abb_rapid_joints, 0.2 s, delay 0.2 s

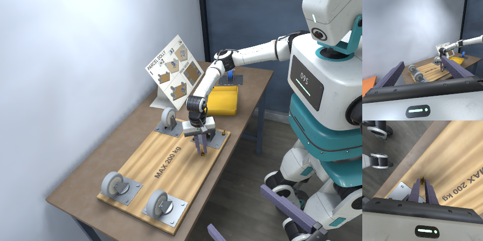R joints 73 29 -85 88 -105 86 -31, 491 -127 52, 0 0 -100, 100 1 0, 17. L joints 10 71 21 81 -34 83 -62, 461 406 427, 46 -89 -7, -89 -46 3, 128. Torso joints 330. Base. Camera 536 686 919, 2 -77 -64, -98 10 -15
T_ROB_R: MoveAbsJ [73.3,28.7,-85.0,87.9,-104.7,86.3,-31.5], vmax, fine, tool0;
T_ROB_R: g_MoveTo 16.7;
T_ROB_L: MoveAbsJ [10.2,70.7,20.6,80.7,-34.5,82.6,-61.7], vmax, fine, tool0;
T_ROB_L: g_MoveTo 128.0;
Set_torso [330.0];
Set_base [0.0,0.0,0.0];

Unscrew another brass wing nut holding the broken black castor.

T_ROB_R: MoveAbsJ [74.8,32.9,-82.1,83.3,-102.6,87.9,-23.5], vmax, fine, tool0;
